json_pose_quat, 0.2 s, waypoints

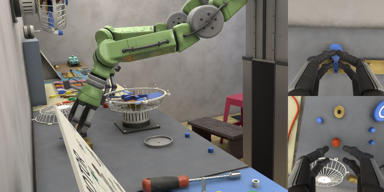R 511 -315 54, 18 11 -98, -51 86 0, 35, tips 18 -26 147, 18 25 147, -18 26 147, -18 -26 147. L 676 78 44, 50 1 -87, 1 -100 0, 0, tips 19 6 145, 18 -6 145, -18 -11 147, -18 12 147. Base. Camera 753 1069 355, -29 -93 -22, -95 31 -7
{"right": {"position": [0.511, -0.315, 0.054], "rotation": [0.102, -0.263, 0.959, 0.029], "gripper": 0.035, "thumb": [0.018, -0.026, 0.147], "index": [0.018, 0.025, 0.147], "middle": [-0.018, 0.026, 0.147], "ring": [-0.018, -0.026, 0.147]}, "left": {"position": [0.676, 0.078, 0.044], "rotation": [0.001, -0.966, -0.005, -0.258], "gripper": 0.000, "thumb": [0.019, 0.006, 0.145], "index": [0.018, -0.006, 0.145], "middle": [-0.018, -0.011, 0.147], "ring": [-0.018, 0.012, 0.147]}, "base": [0.000, 0.000, 0.000]}

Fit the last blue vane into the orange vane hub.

{"left": {"position": [0.674, 0.078, 0.074], "index": [0.018, -0.004, 0.144], "middle": [-0.018, -0.005, 0.144], "ring": [-0.018, 0.005, 0.144]}, "base": [0.000, 0.001, 0.000]}
